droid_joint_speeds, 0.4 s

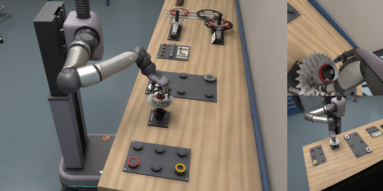R joints 71 97 116 134 -118 -77 66, 408 -312 142, 1 -1 -100, 91 -41 1, 39, tips 13 4 105, 12 75 106, 5 36 62, -8 34 55. Torso joints 777. Base. Camera 342 -1313 916, -1 79 -62, 100 1 0

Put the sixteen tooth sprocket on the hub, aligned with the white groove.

[-0.03, -0.94, 0.02, -0.55, -0.28, -0.18, -0.15, 0.36, 0.000, -0.004, 0.000, 0.000, 0.004, 0.000, 0.000, 0.000, 0.000, 0.000, 0.000, 0.000, -0.002, 0.000, 0.000, 0.000]
